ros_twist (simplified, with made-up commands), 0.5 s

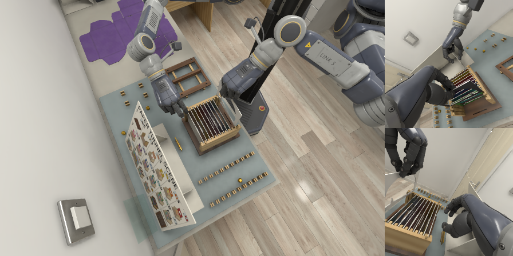R 533 -187 224, 3 39 -92, 63 71 32, 21, tips 15 29 124, 24 65 125, 6 65 125, -10 40 66, -22 39 59. L 429 -59 279, 8 -1 -100, -83 55 -7, 0, tips 16 -39 124, 25 -49 125, 9 -51 125, -10 -43 56, -22 -42 51. Base. Camera 760 -16 813, -29 -16 -94, -47 88 -1

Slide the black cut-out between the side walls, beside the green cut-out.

right_twist: {linear: {x: 0.000, y: -0.001, z: 0.000}, angular: {x: 0.00, y: 0.00, z: 0.00}}
right_gripper: {position: 0.022}
right_thumb: {thumb_x: 0.000, thumb_y: 0.000, thumb_z: 0.000}
right_index: {index_x: 0.000, index_y: 0.000, index_z: 0.000}
right_middle: {middle_x: 0.000, middle_y: 0.000, middle_z: 0.000}
right_ring: {ring_x: 0.000, ring_y: 0.000, ring_z: 0.000}
right_little: {little_x: 0.000, little_y: 0.000, little_z: 0.000}
left_twist: {linear: {x: 0.001, y: -0.001, z: -0.023}, angular: {x: 0.04, y: -0.04, z: 0.07}}
left_gripper: {position: 0.000}
left_thumb: {thumb_x: 0.000, thumb_y: 0.000, thumb_z: 0.000}
left_index: {index_x: 0.000, index_y: 0.000, index_z: 0.000}
left_middle: {middle_x: 0.000, middle_y: 0.000, middle_z: 0.000}
left_ring: {ring_x: 0.000, ring_y: 0.000, ring_z: 0.000}
left_little: {little_x: 0.000, little_y: 0.000, little_z: 0.000}
cmd_vel: {linear: {x: 0.000, y: 0.000}, angular: {z: 0.000}}
